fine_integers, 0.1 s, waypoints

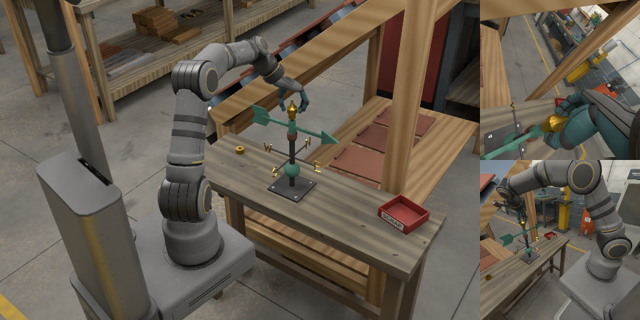R 548 129 1044, 0 2 -100, 64 -77 -2, 35, tips 12 15 104, 18 63 105, 3 63 105. Base. Camera -363 -721 1758, 51 63 -58, 74 -67 -6
54779,12927,104380,-29313,-10666,-91,3525,1228,1507,10426,1793,6297,10518,326,6286,10498,0,0,0

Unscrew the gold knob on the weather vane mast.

54664,13074,104393,-31270,-3205,-37,2712,1220,1880,10423,1794,5821,10518,325,5810,10498,-3,-88,4
